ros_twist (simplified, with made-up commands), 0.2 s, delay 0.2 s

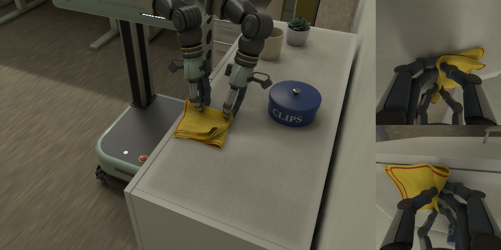R 371 419 827, 20 25 -95, -98 -4 -21, 3, tips 0 -9 145, 12 17 145, -12 5 149. L 369 499 826, 31 -14 -94, 95 1 31, 2, tips 0 12 144, 12 -12 144, -12 -3 147. Camera 1055 714 1438, -66 -33 -68, -42 91 -3

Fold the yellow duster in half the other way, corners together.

right_twist: {linear: {x: -0.020, y: 0.002, z: 0.007}, angular: {x: 0.00, y: 0.00, z: 0.00}}
right_gripper: {position: 0.014}
right_thumb: {thumb_x: 0.000, thumb_y: -0.077, thumb_z: 0.018}
right_index: {index_x: 0.000, index_y: 0.023, index_z: 0.007}
right_middle: {middle_x: 0.000, middle_y: 0.104, middle_z: 0.013}
left_twist: {linear: {x: -0.020, y: 0.002, z: 0.006}, angular: {x: 0.00, y: 0.00, z: 0.00}}
left_gripper: {position: 0.015}
left_thumb: {thumb_x: 0.000, thumb_y: 0.063, thumb_z: 0.017}
left_index: {index_x: 0.000, index_y: -0.039, index_z: 0.008}
left_middle: {middle_x: 0.000, middle_y: -0.102, middle_z: 0.017}
